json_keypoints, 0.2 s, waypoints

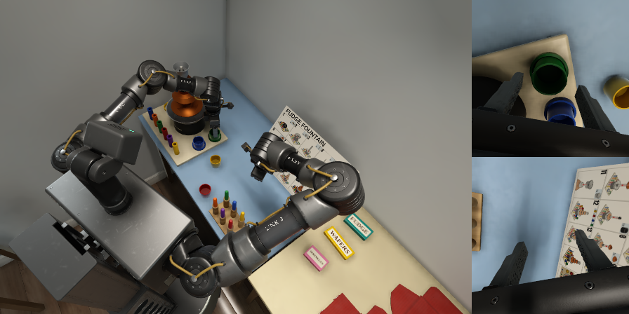R 505 -168 972, 33 13 -94, 93 11 34, 68. L 635 184 831, 1 -2 -100, -71 -71 0, 74. Base. Camera -6 -375 1867, 46 30 -83, 60 -80 4
{"right": {"points": [465.9, -183.8, 1083.8, 464.4, -172.6, 956.5, 546.2, -163.1, 986.6]}, "left": {"points": [633.0, 186.6, 950.5, 601.6, 151.2, 830.7, 667.7, 217.7, 830.4]}, "base": [0.0, 0.0, 0.000]}

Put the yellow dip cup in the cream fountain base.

{"right": {"points": [465.6, -183.7, 1084.0, 464.1, -172.6, 956.7, 545.9, -163.0, 986.8]}, "left": {"points": [595.9, 178.5, 974.3, 573.9, 133.9, 855.4, 640.0, 200.4, 855.2]}}
